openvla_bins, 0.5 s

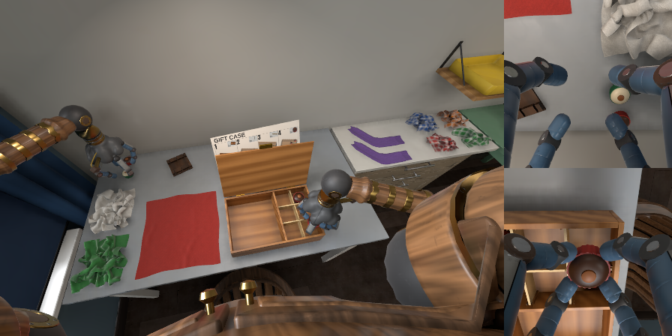R 249 208 790, 4 58 81, -57 68 -46, 44, tips 0 -31 178, 32 0 178, 0 33 178, -32 0 178. L -568 -1 873, -1 56 83, -57 67 -46, 70, tips 0 45 179, 44 0 179, 0 -45 178, -45 0 179. Base. Camera 910, 0 -56 -83

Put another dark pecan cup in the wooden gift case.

124 140 141 128 128 128 38 128 128 128 128 128 128 128 128 128 128 128 128 128 128 128 128 128 128 92 128 128 128 128 128 128 128 128 128 128 128 128 128 128 128
